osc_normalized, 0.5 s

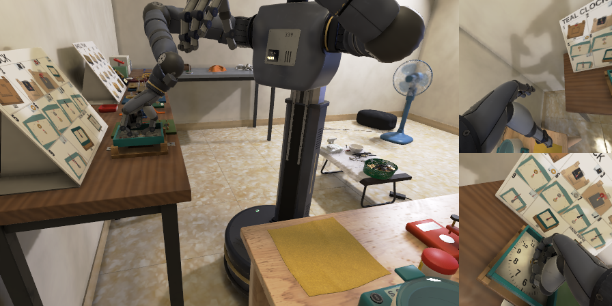R 594 -146 893, 0 0 -100, 90 -45 0, 3, tips 14 33 107, 21 59 109, 7 45 69, -10 41 62, -21 40 56. L 590 155 1153, 0 0 -100, -100 0 0, 96, tips 15 12 123, 21 -106 124, 4 -106 125, -13 -107 122, -28 -104 102. Base. Camera 946 544 1166, -67 -63 -40, -69 72 2

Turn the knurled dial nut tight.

[0.000, 0.000, 0.000, 0.000, 0.000, 0.000, 0.85, 0.003, -0.056, 0.017, -0.015, 0.073, 0.020, 0.000, 0.000, 0.000, 0.000, 0.000, 0.000, 0.000, 0.000, 0.000, 0.000, 0.000, 0.000, 0.000, 0.000, 0.000, -1.00, 0.000, 0.000, 0.000, 0.000, 0.000, 0.000, 0.000, 0.000, 0.000, 0.000, 0.000, 0.000, 0.000, 0.000, 0.000, 0.000, 0.000, 0.000]
